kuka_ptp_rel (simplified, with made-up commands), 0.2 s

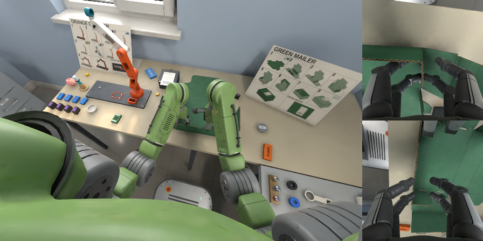R joints -24 -14 61 75 106 161 118, 455 -42 107, 8 -1 -100, 97 23 8, 29, tips 18 -23 147, 18 23 146, -18 23 146, -18 -23 147. L joints -13 -21 61 73 126 139 54, 462 117 50, 8 0 -100, -7 100 0, 50, tips 18 33 147, 18 -33 147, -18 -6 139, -18 7 139. Torso joints 635. Base. Camera 96 16 724, 48 12 -87, 24 -97 0

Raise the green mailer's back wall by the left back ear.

R: PTP_REL {A1 -0.35, A2 -0.55, A3 -4.12, A4 4.50, A5 -0.31, A6 0.81, A7 6.03}
R: GRIP(29.8)
L: PTP_REL {A1 0.01, A2 0.06, A3 -0.02, A4 -0.06, A5 0.01, A6 0.00, A7 0.00}
L: GRIP(50.4)
